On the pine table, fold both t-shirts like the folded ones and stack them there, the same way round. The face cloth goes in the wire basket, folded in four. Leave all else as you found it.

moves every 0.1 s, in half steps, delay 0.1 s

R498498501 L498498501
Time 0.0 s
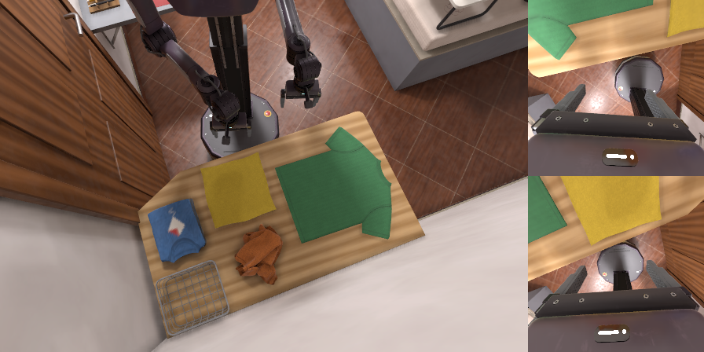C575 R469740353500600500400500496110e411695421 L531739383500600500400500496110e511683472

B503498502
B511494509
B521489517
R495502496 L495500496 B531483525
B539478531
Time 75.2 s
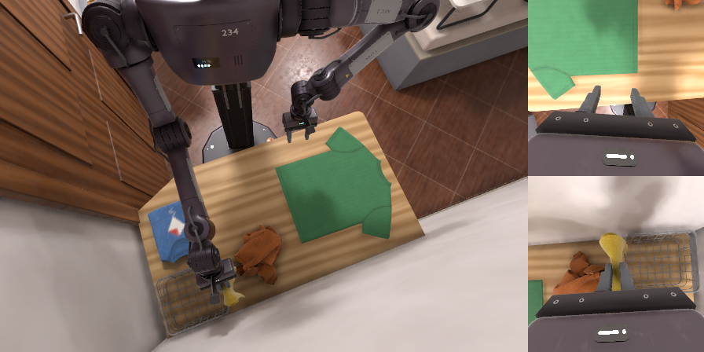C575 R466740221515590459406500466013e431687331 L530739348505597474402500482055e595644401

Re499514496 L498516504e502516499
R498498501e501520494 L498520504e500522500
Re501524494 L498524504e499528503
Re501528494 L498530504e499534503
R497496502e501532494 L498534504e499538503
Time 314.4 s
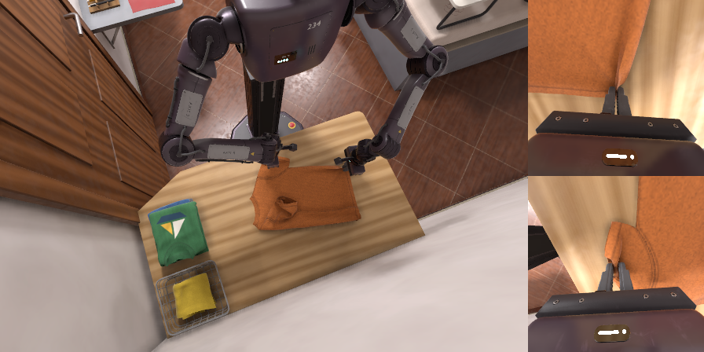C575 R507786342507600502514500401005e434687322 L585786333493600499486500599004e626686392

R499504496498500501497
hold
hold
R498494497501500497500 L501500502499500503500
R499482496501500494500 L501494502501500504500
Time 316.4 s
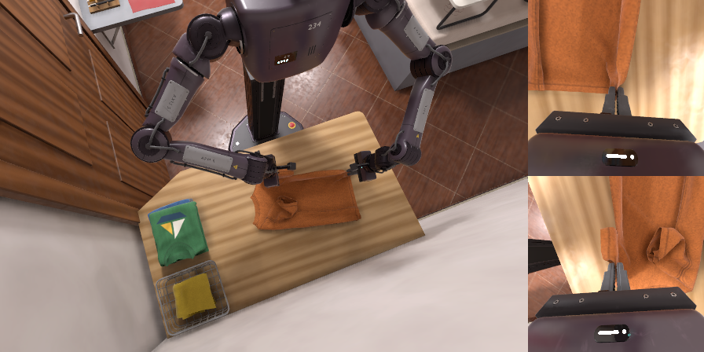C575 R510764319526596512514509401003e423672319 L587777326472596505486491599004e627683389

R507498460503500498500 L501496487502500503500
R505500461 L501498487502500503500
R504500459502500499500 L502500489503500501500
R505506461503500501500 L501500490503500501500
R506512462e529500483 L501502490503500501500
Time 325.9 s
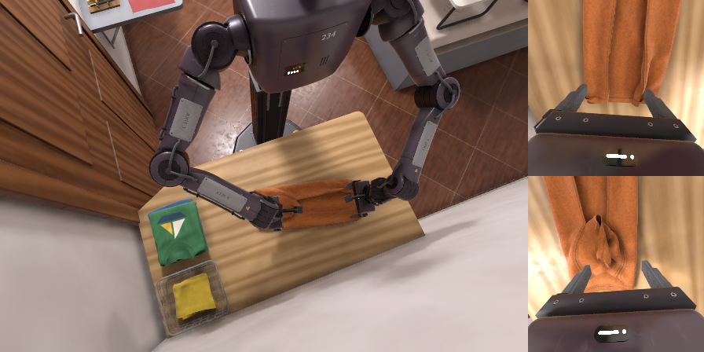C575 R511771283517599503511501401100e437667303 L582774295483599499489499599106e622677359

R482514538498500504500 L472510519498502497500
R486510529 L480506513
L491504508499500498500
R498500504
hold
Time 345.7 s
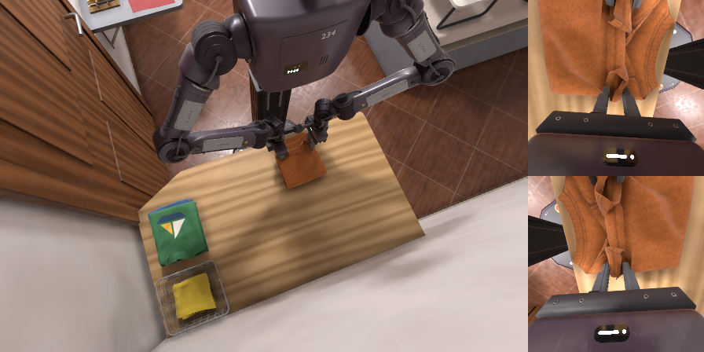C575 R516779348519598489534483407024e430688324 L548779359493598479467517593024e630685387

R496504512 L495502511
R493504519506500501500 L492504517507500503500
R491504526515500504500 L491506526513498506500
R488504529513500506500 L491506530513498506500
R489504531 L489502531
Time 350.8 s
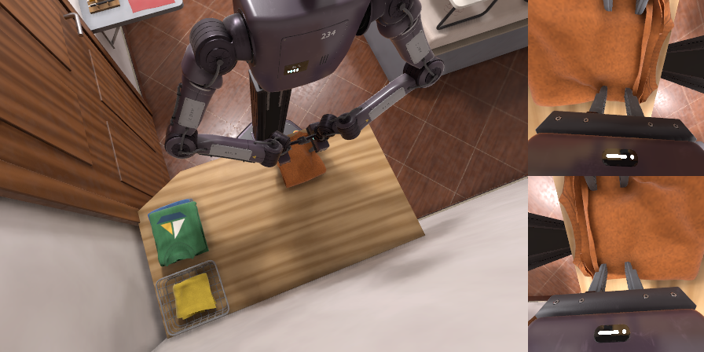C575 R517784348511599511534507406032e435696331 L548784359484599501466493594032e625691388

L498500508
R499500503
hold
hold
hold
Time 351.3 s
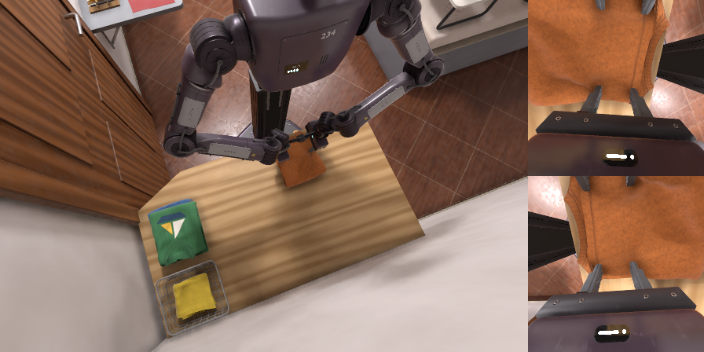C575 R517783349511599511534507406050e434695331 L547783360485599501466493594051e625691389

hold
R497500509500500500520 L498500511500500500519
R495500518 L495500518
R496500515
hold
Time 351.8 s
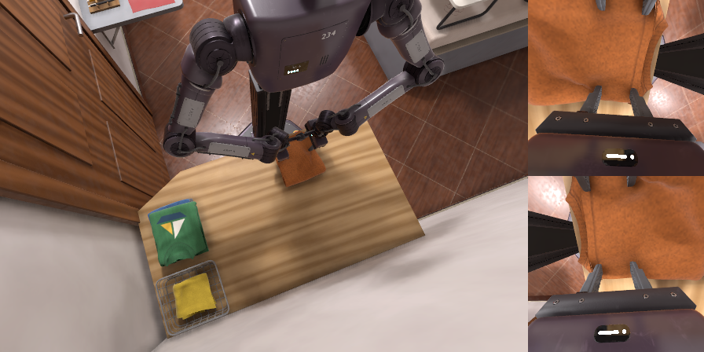C575 R516783352511599512534507406057e434695332 L546783362485599501466493594052e626691390

R497500502
hold
hold
hold
hold
hold
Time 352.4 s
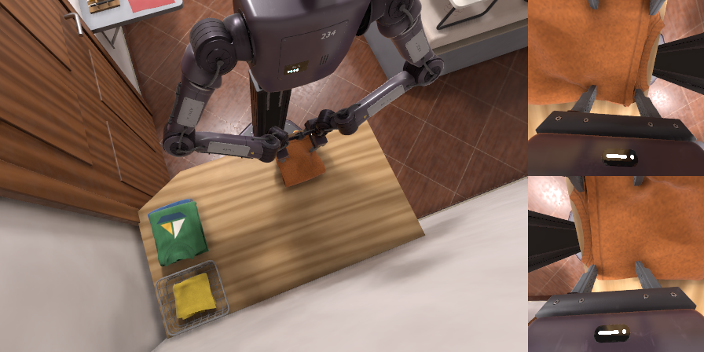C575 R516783352511599511534507406070e434695332 L546783363485599501467493594070e626691390

R497500507 L498502508
R494500513 L496502515
R491502523 L492500524
R490502528500500500497 L491500533
R489500531500500500509 L487502535
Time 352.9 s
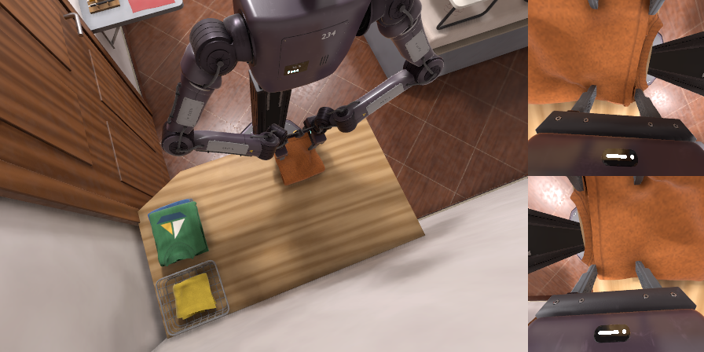C575 R515783355511599511533507406070e433695333 L545783366485599501467494594070e626691391

R489500531 L487502535
R490500528 L489502534
R490500528 L489500534
R490500528 L490500535
R490500528 L489502534
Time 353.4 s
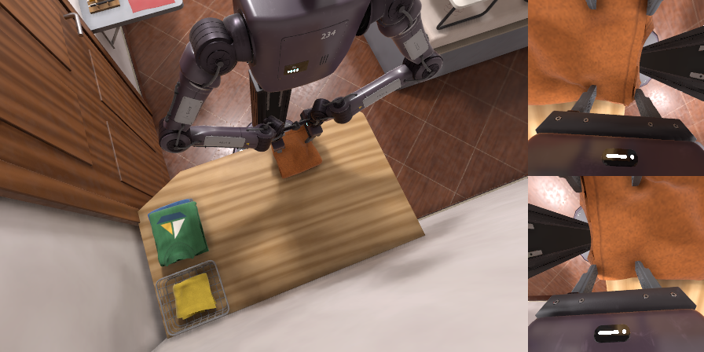C575 R512783363511599511534507406069e430695335 L542783374485599501467494594070e626691395

R491502526 L490502528
R494500516 L493500522
R497500509
L499502506
hold
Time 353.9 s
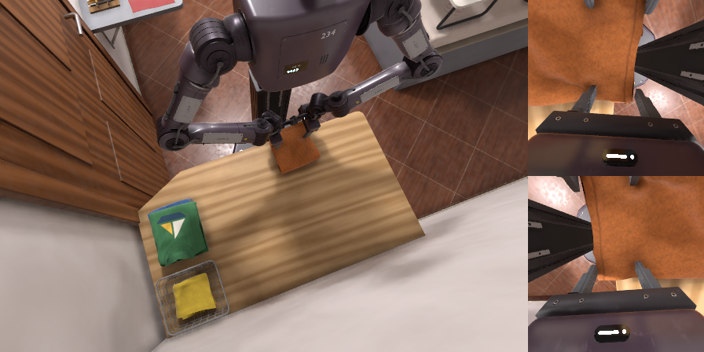C575 R510783367511599511534507406069e429694336 L540783379485599501466494594070e626691396

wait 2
R498498501 L499500503
R498488501e503488493 L499488503e498488494
R501472502e504470495 L499472503e498472494
R501460502e502460499 L498460501e498460497
R499460503e500458500 L498460501e499460498
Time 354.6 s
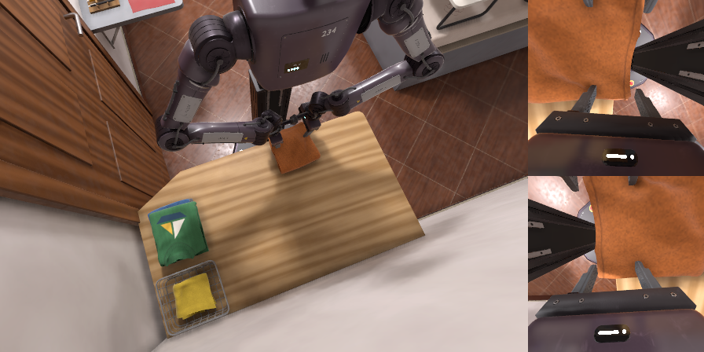C575 R510780367511599511534507406069e429691335 L540780379485599501467493594070e626688396

R498468501e500466500 L498468501e499466498
R498484501e500482500 L499484503e500482500
hold
hold
L500498500
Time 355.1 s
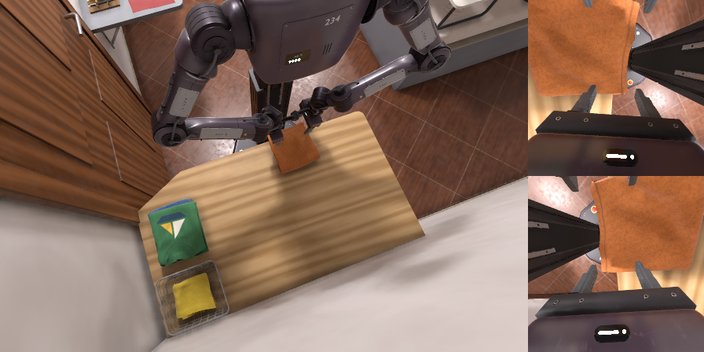C575 R510773367511599511534507406069e429684335 L540774379485599502467493594070e626681396

hold
hold
hold
B497501498
B489505493
B480509487
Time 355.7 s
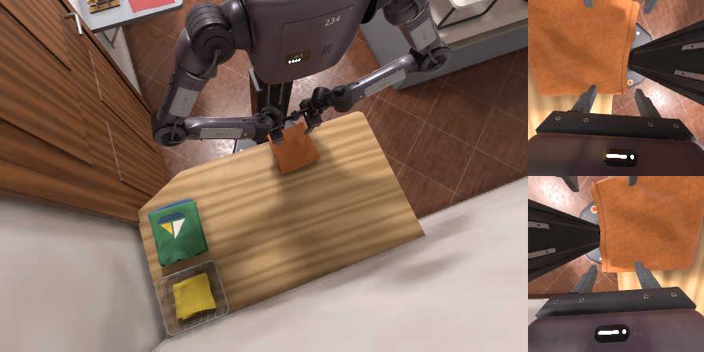C575 R510773367511599512533508406069e429684336 L540774380485599502467493594070e626681396

B472512482
B464516477
B457520473
B451522469
B446524465
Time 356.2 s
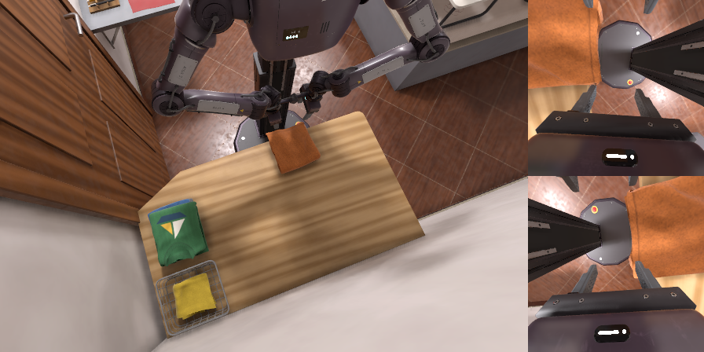C575 R510773389512599511525507403069e426684361 L541773399485599503475493597070e628681406

B443527463
B440528461
B439528461
B439529461
B440528461
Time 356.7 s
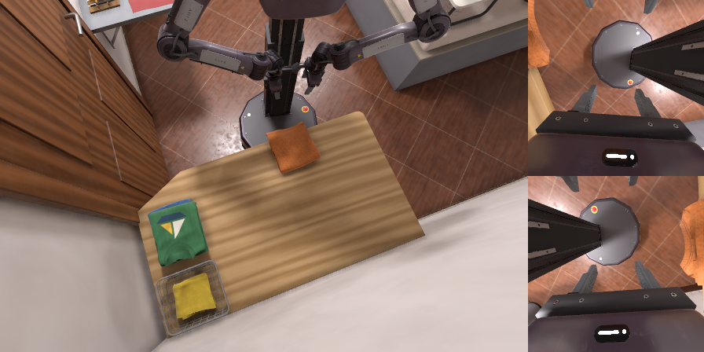C575 R514773426513599509511507401069e427684408 L546773431485599505489493599070e632681424

B443526463
B447524466
B452522469
B458520472
B465516477
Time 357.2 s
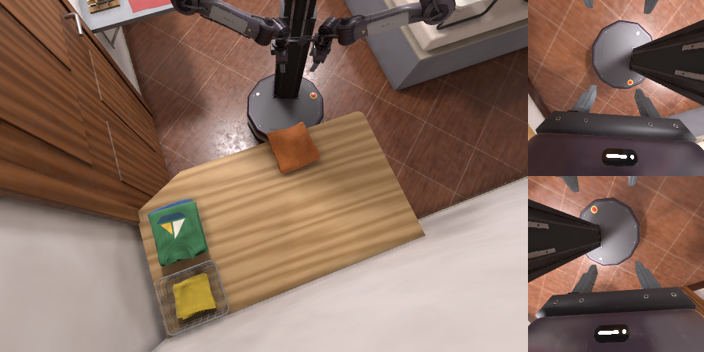C575 R522773458514599507497507400069e434684454 L555773459486599507503493600070e640681442

B473512482
R499500498 B481508488
B489505493
hold
hold
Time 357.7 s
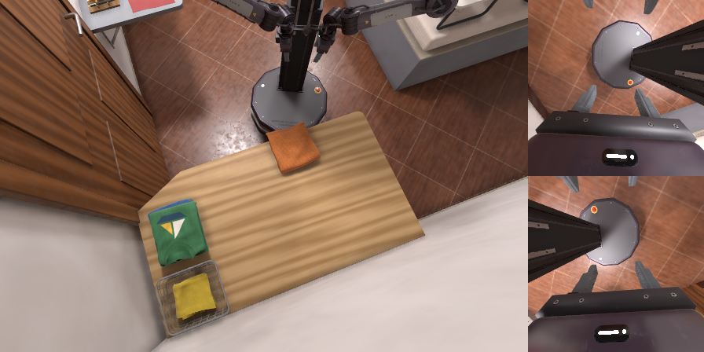C575 R527773470514599506492507401069e439684474 L559773469486599507508494599070e644681449

hold
hold
hold
hold
R497500488494500502536 L498500489494500502535
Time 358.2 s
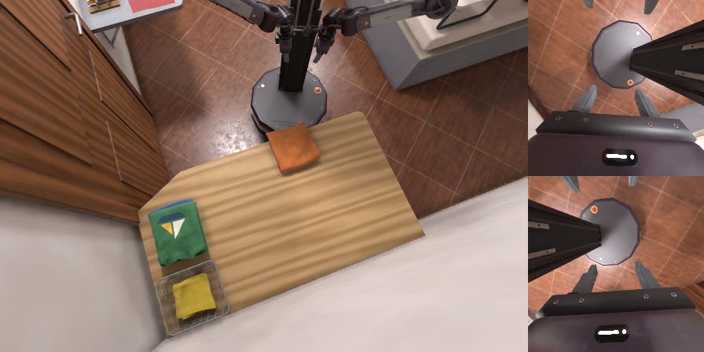C575 R527773470514599506492507401069e439684474 L559774469487599508508493599070e644681448

R493502468485500503500 L494502473485498503500
R491504453476498504500 L491504461478498503500
R487504441472498504500 L487504451472498504500
R484504436470498506500 L488504446468498507500
R484504436468498507500 L490504445468498507500
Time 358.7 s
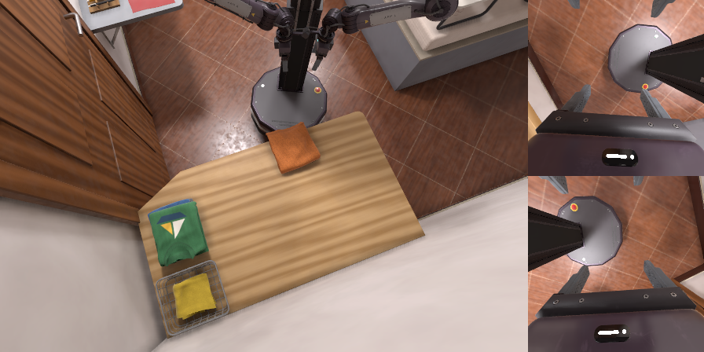C575 R524774458511599488493489401105e438682469 L556774459483598489506512599099e643680445

R485504438468500507500e513484433 L490504445467498505500
R487502437468500507500 L488504446467498505500
R486504435468498507500 L490506445468498507500
R486504435468498507500 L490504445468496507500e455514479
R486504435468500507500 L487504444467496505500e460522498
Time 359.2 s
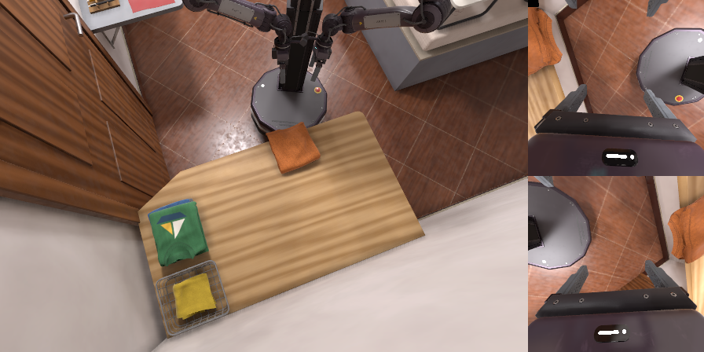C575 R520776440505591460497460408105e442678452 L554776443479589461503541591105e633679433

R485502438468500507500e541504461 L489504447469498504500e460526505
R485502438468498507500e537514483 L489504447468498507500e464528512
R487504437468498507500e536520496 L488504446468496507500e467528519
R487504437467498505500e535524506 L486504447467496505500e470530527
R487502437467500505500e530528516 L488502446467498505500e473530532
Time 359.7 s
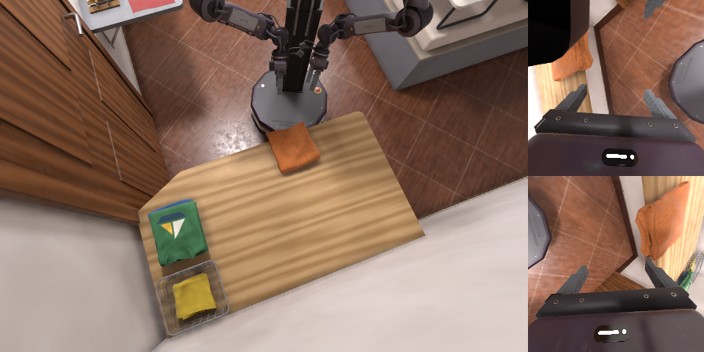C575 R516777422501576435501435424105e452679443 L550777427476573436498566575105e622686434

R487502437468500507500e525532524 L488504446468498507500e476528535
R485504438468498507500e524532529 L488504446470496506500e472528538
R485504438468498507500e525532534 L489504447470496506500e469526540
R487502437468500507500e527532537 L489504447468498507500e466526542
R485504438468500507500e531532539 L489504447467498505500e459526544
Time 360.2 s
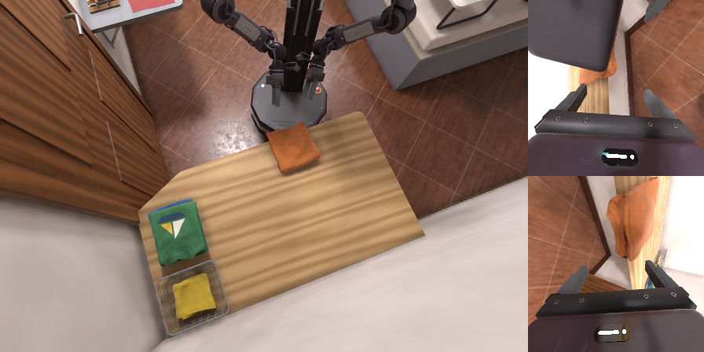C575 R512778403498553415507415447105e460688449 L547779412475549417493585553105e615694444

R486504440470498506500e537532538 L490502449472498504500e453524545
R488502453476498504500e535524532 L490502459476498504500e457518540
R491502468483500504500e530516521 L494502473482498502500e463512534
R496502483491500501500 L498500487e482506519
L501498497498500501500
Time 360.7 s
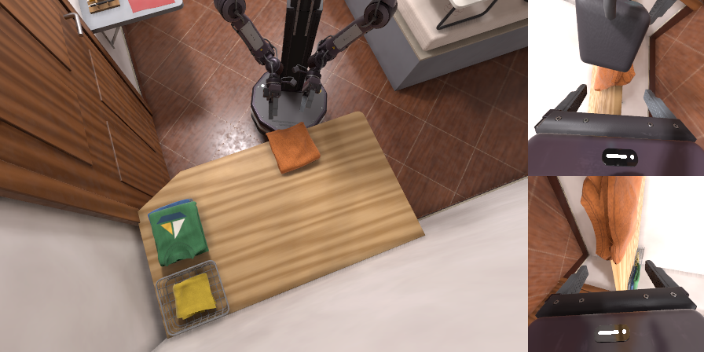C575 R509779390497532405511406468105e469695458 L544780400475529408489594532105e603700456

hold
L501500502
R499498503
hold
R499504503 L499504503
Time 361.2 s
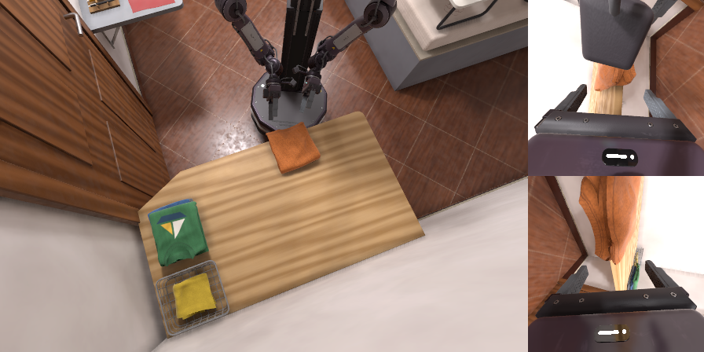C575 R509779390497532405511406468105e470695458 L544780400474529408489594532105e603700457

R501516502e502516499 L501516502e499516498
R501526502e499530498 L501526502e502530496
R501528502e496532498 L501528502e502534496
R500520500e499522498 L500520500e501522497
hold
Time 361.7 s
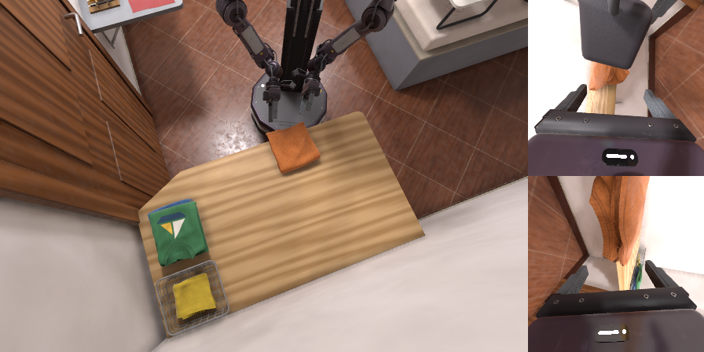C575 R509785390497532405511406468105e470700458 L544786400474529408489594532105e603705457

hold
hold
hold
L499498503
R500498500 L500498500
R500498493 L500498493
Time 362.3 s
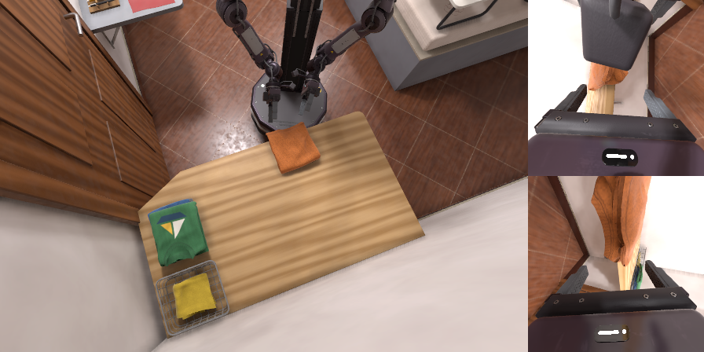C575 R509785390497532405511406468105e470701458 L544786400474529408489594532105e603706457

R501500483 L499500484
R502500474 L498500475
R502500470 L494500470
R501500468 L494500470
R499500469 L494500470
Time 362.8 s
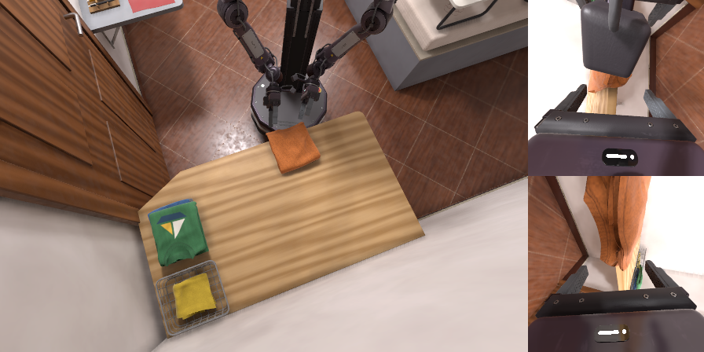C575 R509786383497532405511406468105e471701457 L543786394475529408489594532105e602705455

R500500471 L494500470
R500502471501500502500 L493500471
R502502470 L494500470
R500502471 L494502470
R499504469 L494504473
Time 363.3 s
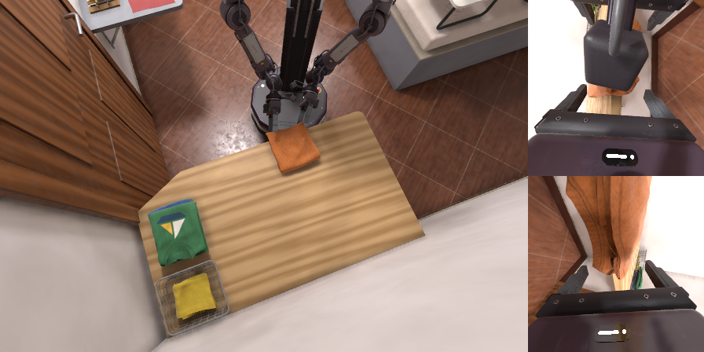C575 R509786374497532405512406468105e473700454 L542787385475528408489594532105e599705452

R499504469 L492504474
R500504471 L493504471
R498506475 L492504474
R499506481 L494502480
R501502490 L496502491
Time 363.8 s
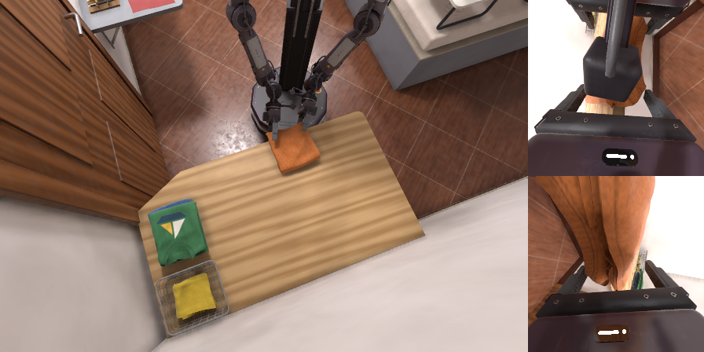C575 R508788366497532405512406468105e478701453 L539788377474528408489594532105e594704451

L499500496
R500498500
R498498501
hold
hold
R499494506500500500492 L498494508500500500492
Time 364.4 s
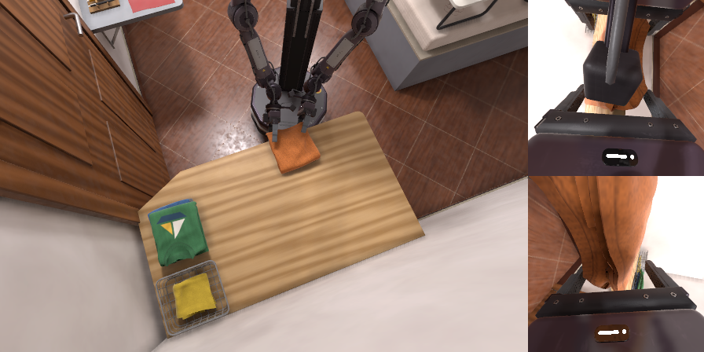C575 R508789365497532405512406467105e480701453 L539789376474529408489594532105e592704451

R496490512 L497490514
R496488515 L497490514
R497490514 L496488512500500500492
R497490514498500501492 L496488512
R497490514e486494493 L499490513500500500492
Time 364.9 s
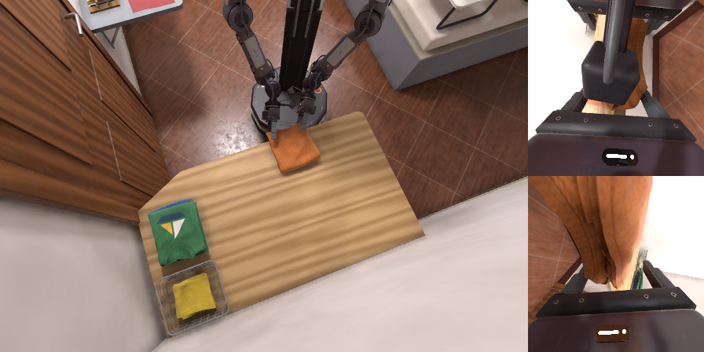C575 R507787367497533406512406467097e475700452 L538787378474529408489594533092e595704450

R498494508500500500492e490496492
L499498503498500501492
R499498503500500500492
L499498503500500500492
R501498502500500500492
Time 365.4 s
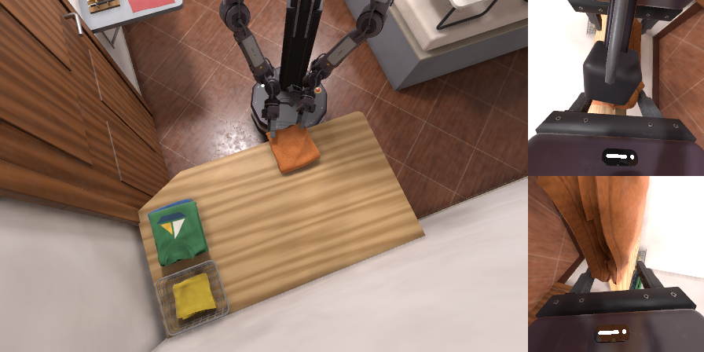C575 R507786369497532405512406468073e473699452 L538786380474528408488594532076e596704450

L501498502500500500492
R501498502500500500492
L501498502500500500492
R498498501500500500492
L501498502500500500492
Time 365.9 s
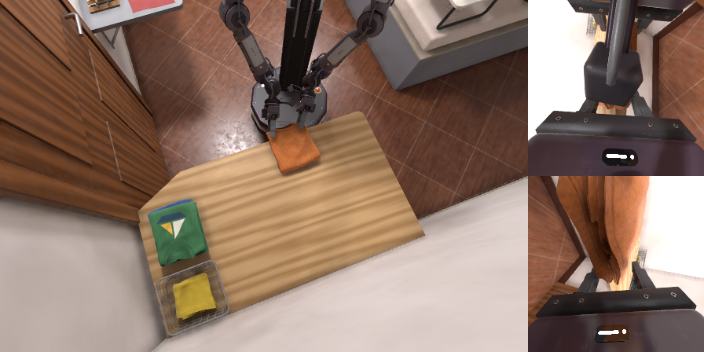C575 R507786369497533405512406467057e473699452 L538785380475529408489594532052e597704450

R501498502499500498492
L501500502500500500492
R501498502498500501492
L499498503500500500492
R501498502500500500492
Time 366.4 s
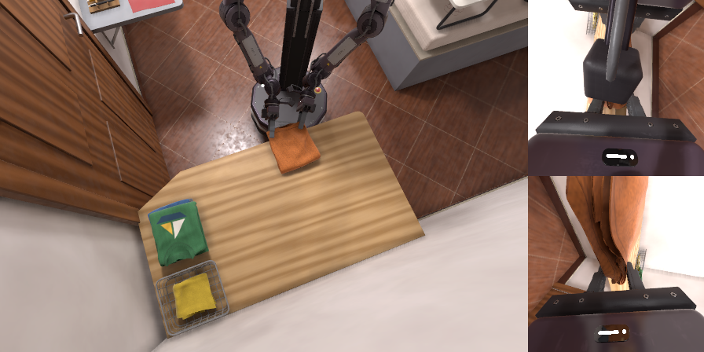C575 R507785369497532405511406468033e473699452 L538786380475529408489594533036e597704450

L501498502500500500492
R501498502500500500492
L501500502500500500492
R501500502500500500492
R503500501 L499500503500500500495
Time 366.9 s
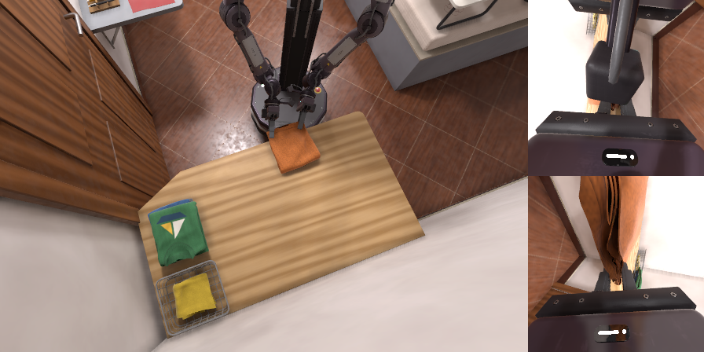C575 R507785369497532405512406468018e473699452 L538785380475529408489594532013e597704450

R503500501500500500496
L499502503500500500497
hold
L499502506502500499497
R499500503501500502497 L501500504
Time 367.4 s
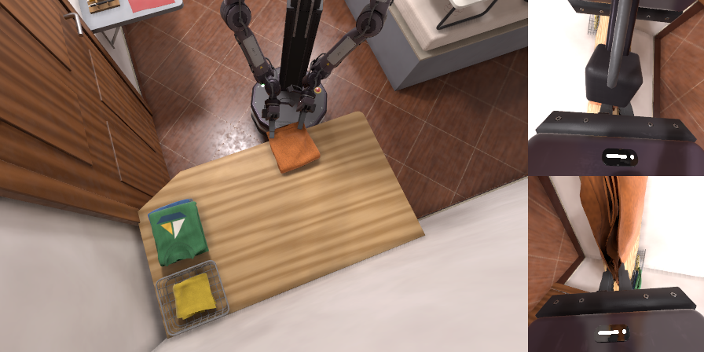C575 R507785369497531405511406468008e474699452 L538785379475528407489594531009e596704450

R499488503e499486498 L499490503503500501497e500486493
R499472503e499470498 L499474503e496468493
R500458500e499458498 L499460503500500500497e498458497
R501454502e496456498 L501454502e502458496
R499460503e502460499 L501460502e500460500
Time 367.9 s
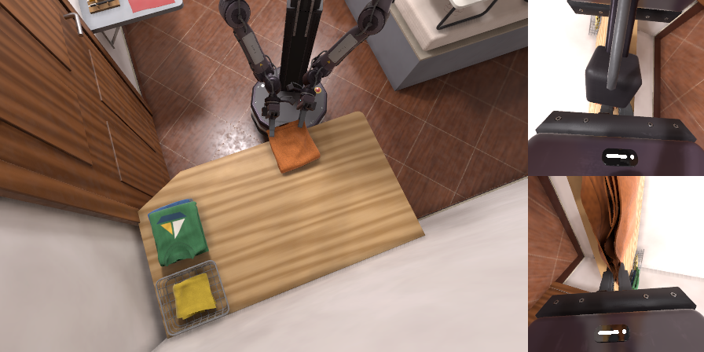C575 R507780369497532405512406468007e473694452 L538780380475528407489594532008e596699449

R499474503e507472503 L501474502e495470503
Re507488503 Le495486503
hold
hold
hold
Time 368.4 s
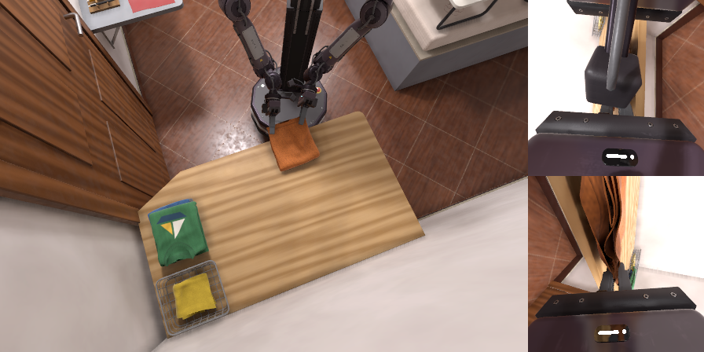C575 R507775369497532405512406468007e473688452 L538774380475529407489594532008e596693450

hold
R500488500503500501500 L503490501504500502500
R501478497508500502500 L503478498508500504500
R501470494512500504500 L503468493512500504500
R503462493515500504500 L503462491515500504500
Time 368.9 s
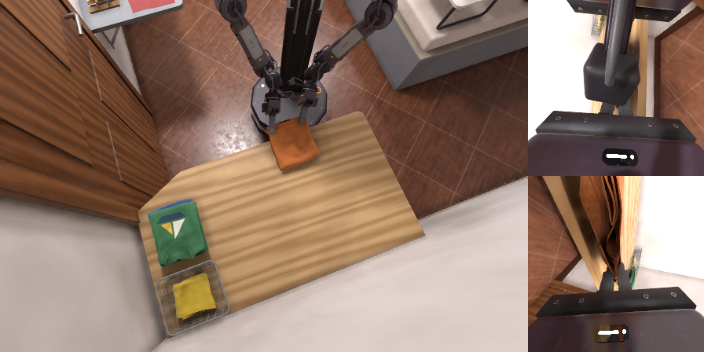C575 R507772368496535406513407465007e469686450 L538772379475531408487593535008e601692446

R504456492517500503500 L505456489516500506500
R504454492518500505500 L504456492517500508500
R504454492516500506500 L504454492517500508500
R503454491515500504500 L504454492516502506500
R503454491515500504500 L505454489513502506500e546466475
